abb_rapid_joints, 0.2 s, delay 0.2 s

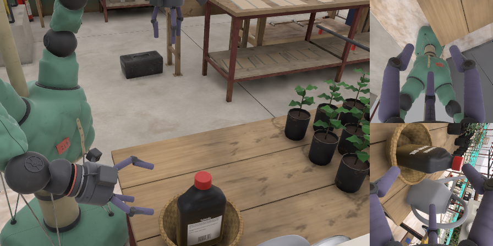R joints 24 21 26 74 59 46 -54, 683 -290 960, 62 61 -50, -4 66 75, 102. L joints -20 22 2 73 -18 91 -116, 528 126 1159, -1 0 -100, 69 -73 -1, 66. Torso joints 127. Camera 968 -720 1494, -34 75 -56, 91 42 2
T_ROB_R: MoveAbsJ [24.2,21.0,26.0,73.7,58.9,46.4,-54.4], vmax, fine, tool0;
T_ROB_R: g_MoveTo 101.6;
T_ROB_L: MoveAbsJ [-19.6,21.6,2.3,72.9,-18.5,90.5,-115.8], vmax, fine, tool0;
T_ROB_L: g_MoveTo 65.6;
Set_torso [127.2];

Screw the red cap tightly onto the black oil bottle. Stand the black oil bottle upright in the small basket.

Stop;
